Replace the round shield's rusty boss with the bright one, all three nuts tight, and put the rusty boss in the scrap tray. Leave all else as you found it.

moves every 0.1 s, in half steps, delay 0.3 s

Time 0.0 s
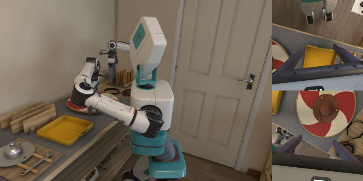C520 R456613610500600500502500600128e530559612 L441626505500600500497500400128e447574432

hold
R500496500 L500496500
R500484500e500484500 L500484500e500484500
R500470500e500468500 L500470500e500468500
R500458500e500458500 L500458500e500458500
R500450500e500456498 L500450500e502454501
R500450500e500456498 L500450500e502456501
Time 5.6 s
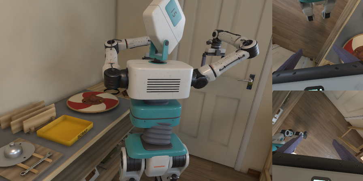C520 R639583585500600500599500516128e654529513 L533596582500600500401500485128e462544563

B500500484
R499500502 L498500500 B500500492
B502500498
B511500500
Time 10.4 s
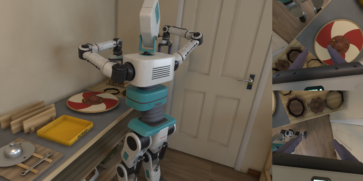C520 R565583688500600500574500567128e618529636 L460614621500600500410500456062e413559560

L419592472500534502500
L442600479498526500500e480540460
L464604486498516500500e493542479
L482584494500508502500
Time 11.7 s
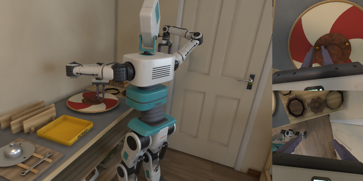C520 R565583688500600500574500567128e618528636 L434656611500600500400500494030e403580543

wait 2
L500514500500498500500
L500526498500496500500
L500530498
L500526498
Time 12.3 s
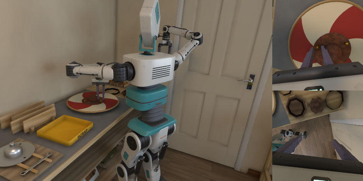C520 R565583688500600500574500567128e618528636 L434656611500600500400500493030e403580543

L500518500
hold
hold
L500498500500500500470
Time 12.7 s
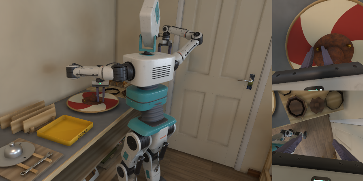C520 R565583688500600500574500567128e618528636 L434662611500600500400500492030e404582543

hold
hold
hold
hold
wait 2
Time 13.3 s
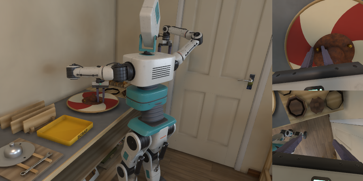C520 R565583688500600500574500567128e618528636 L434662611500600500400500492030e404583543

hold
L500500500500450500500
L500500500500400500500
L500500500500382500500
L500500500500380500500
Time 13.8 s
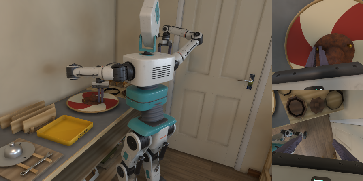C520 R565583688500600500574500567128e618528636 L434662611500600500401500488012e404583543

L500500500500380500500
L500500500500382500500e500504498
L502500500502382500500
L502500500502380500500
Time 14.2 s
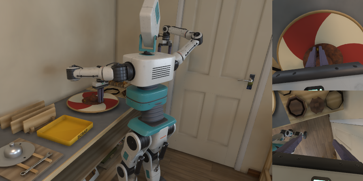C520 R565583688500600500574500567128e618528636 L434662611500600500456500410012e404586543

L502500501501380498500
L500500502502382500500
L500500502502382500500
L500500502502380500500
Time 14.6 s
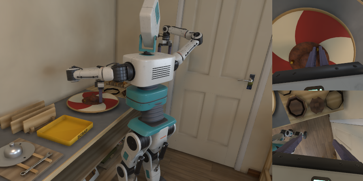C520 R565583688500600500574500567128e618529636 L434662611500600500543500410012e404587543

L500500502502380500500
L500500502502380500500e502508500
L500500502502382500500
L500500502502382500500
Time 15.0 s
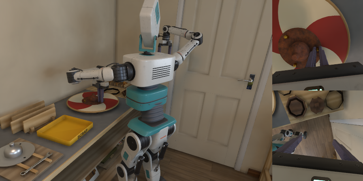C520 R565583688500600500574500567128e618529636 L434662611500600500594500466012e405589542

L499500502502380500500
L499500502502380500500
L499500502502382500500
L499500502502382501500
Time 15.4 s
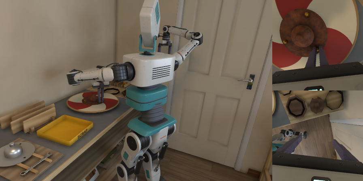C520 R565583688500600500574500567128e618529636 L434662611500600499579500562012e405593542

L499500502500380502500e502510500
L498500500500380500500
L498500500500380500500
L498500500500390500510
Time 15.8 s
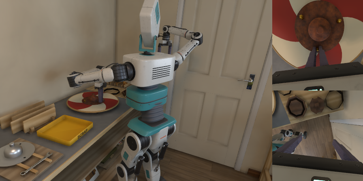C520 R565583688500600500574500567128e618529636 L434662611500600500512500599012e406595542

L498500500500430500508
hold
hold
hold
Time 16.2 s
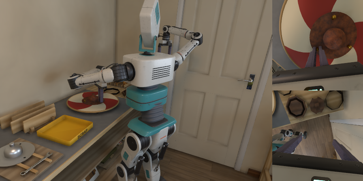C520 R565583688500600500574500567128e618529636 L434662611500600500435500576012e407598541

hold
hold
hold
hold
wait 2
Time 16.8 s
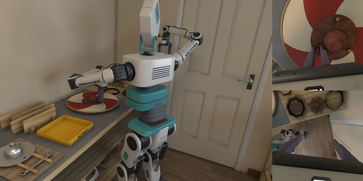C520 R565583688500600500574500567128e618529636 L434662611500600500432500573020e407599541

L502502500
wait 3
L500500500500548500500
L500500500500596500500
L498500499500614500500
L500500498500616500500
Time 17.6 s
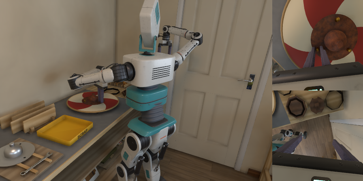C520 R565583688500600500574500567128e618529636 L434662611500600500435500576020e407598541

L500500500500616500500
L500498502500616500500
L500500500500616500500
L500500500502616500500e493478498
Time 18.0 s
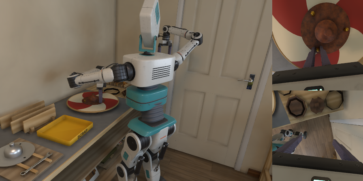C520 R565583688500600500574500567128e618529636 L434662611500600500504500600020e406596541

L500500500500616500500
L500498500500616500500
L500500500500616500500
L500500500500616500500
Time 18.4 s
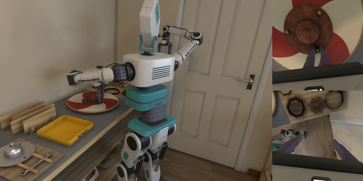C520 R565583688500600500574500567128e618529636 L434662611500600500585500552020e405591542

L500500500500616500500
L500500500500616500500
L500500500500614500500
L500500500500614500500
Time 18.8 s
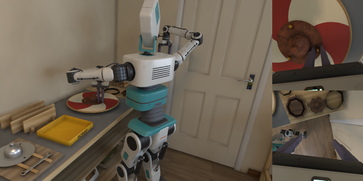C520 R565583688500600500574500567128e618529636 L434662611500600500595500468020e404589542

L500500500500616500500
L500500500500616500500
L500500500500616500500
L500500500498616500500
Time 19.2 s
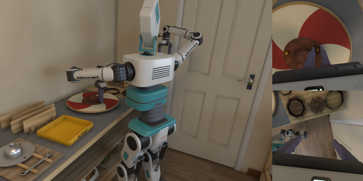C520 R565583688500600500574500567128e618529636 L434662611500600500537500407020e404587542

L500500500498616500500
L500500500500616500500
L500500500500616500500
L500500500500608500480e499484502
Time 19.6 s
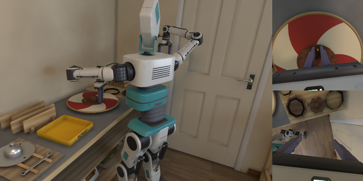C520 R565583688500600500574500567128e618529636 L434662611500600500462500407020e404585543

L500500500500568500500
L500500500500524500500
hold
hold
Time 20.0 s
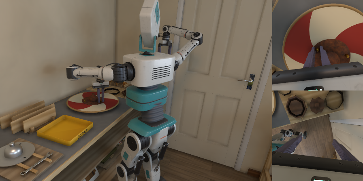C520 R565583688500600500574500567128e618529636 L434662611500600500404500473020e404583543

hold
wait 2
L500500500500452500500
L500500500500402500500
L500500500500384500500
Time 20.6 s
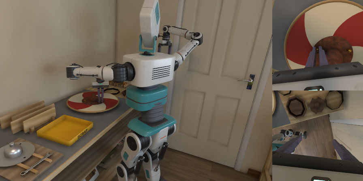C520 R565583688500600500574500567128e618529636 L434662611500600500403500478012e404583543

L500500500500384500500
L500500500500384500500
L500500500500384500500
L500500500500382500500
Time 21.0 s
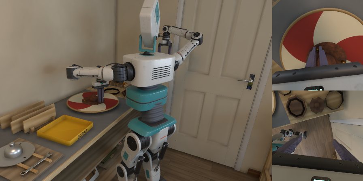C520 R565583688500600500574500567128e618529636 L434662611500600500439500421012e404585543

L500500500500382500500
L500500500500384500500
L500500500500384500500
L500500500500384500500
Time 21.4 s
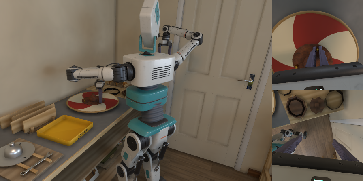C520 R565583688500600500574500567128e618529636 L434662611500600500522500402012e404587543

L500500500500382500500e499502496
L500500500500382500500
L500500500500384500500
L500500500500384500500
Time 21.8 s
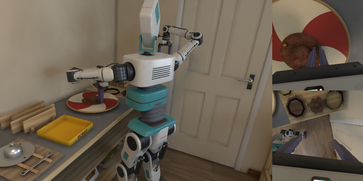C520 R565583688500600500574500567128e618529636 L434662611500600500583500445012e404589542

L500500500500382500500
L500500500500382500500
L500500500500384500500
L500500500500384500500
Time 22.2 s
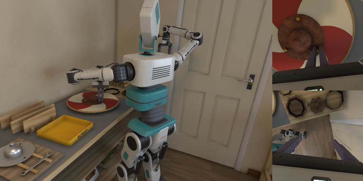C520 R565583688500600500574500567128e618529636 L434662611500600500592500540012e405591542

L500500500500384500500
L500500500500382500500
L500500500500382500500
L500500500500384500500
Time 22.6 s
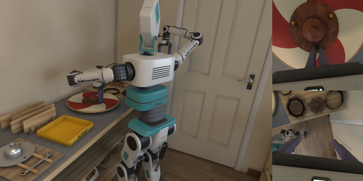C520 R565583688500600500574500567128e618529636 L434662611500600500538500592012e405594542

L500500500500392500510
L500500500500432500508
L500500500500476500500
hold
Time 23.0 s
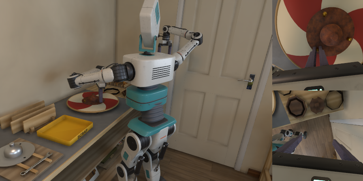C520 R565583688500600500574500567128e618529636 L434662611500600500453500588012e406598541

hold
hold
hold
hold
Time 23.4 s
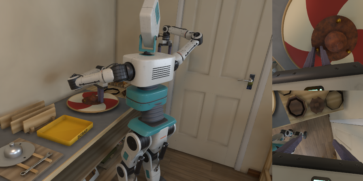C520 R565583688500600500574500567128e618529636 L434662611500600500429500570020e407599541

L500500500500548500500
L500500500500596500500
L500498500500614500500
L500500500500616500500e492474502
L500500500500616500500
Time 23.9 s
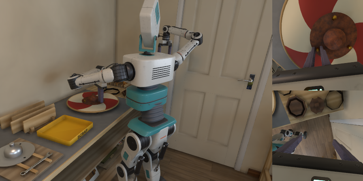C520 R565583688500600500574500567128e618529636 L434662611500600500448500586020e407599541

L500500500500616500500
L500500500502616500500
L500500500500616500500
L500498500500616500500
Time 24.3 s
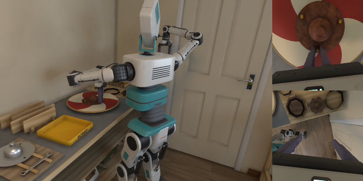C520 R565583688500600500574500567128e618529636 L434662611500600500532500595020e405594542

L502500500500616500500
L500500500500616500500
L500500500500616500500
L500500500500616500500
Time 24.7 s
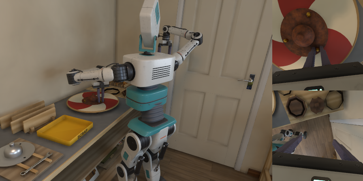C520 R565583688500600500574500567128e618529636 L434662611500600500593500536020e405591542

L500500500500616500500
L500500500500616500500
L500500500500616500500
L500500500500616500500
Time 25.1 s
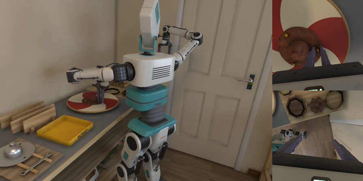C520 R565583688500600500574500567128e618529636 L434662611500600500582500443020e404588542

L500500500500614500500
L500500500500614500500
L500500500500616500500
L500500500498616500500e499484504
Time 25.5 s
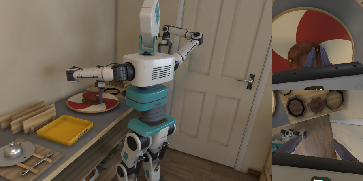C520 R565583688500600500574500567128e618529636 L434662611500600500509500400020e404586542

L500500500498616500500
L500498502500616500500
L500500500500608500480
L500500500500568500500
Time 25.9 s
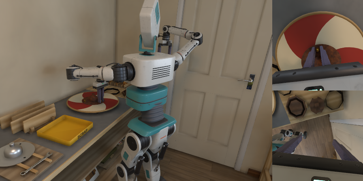C520 R565583688500600500574500567128e618529636 L434662611500600500430500429020e404584543

L500500500500524500500
hold
hold
hold
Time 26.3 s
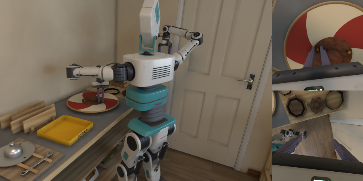C520 R565583688500600500574500567128e618529636 L434662611500600500404500473020e404583543

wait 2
L500500500500452500500
L500500500500404500500
L500500500500386500500
L500500500500384500500
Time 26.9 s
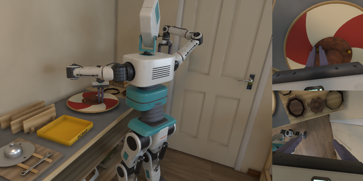C520 R565583688500600500574500567128e618529636 L434662611500600500408500460012e404583543

L500500500500384500500
L500500500500384500500e500504498
L500500500500384500500
L500500500500384500500
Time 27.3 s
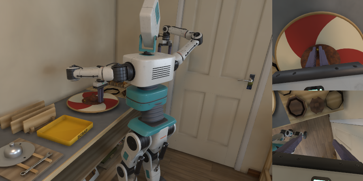C520 R565583688500600500574500567128e618529636 L434662611500600500461500408012e404585543

L500500500500384500500
L500500500500384500500
L500500500500384500500
L500500500500384500500
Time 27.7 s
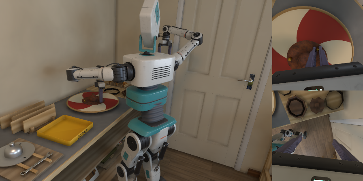C520 R565583688500600500574500567128e618529636 L434662611500600500555500416012e404587543

L500500500500384500500
L500500500500384500500
L500500500500384500500
L500500500500384500500e502506500
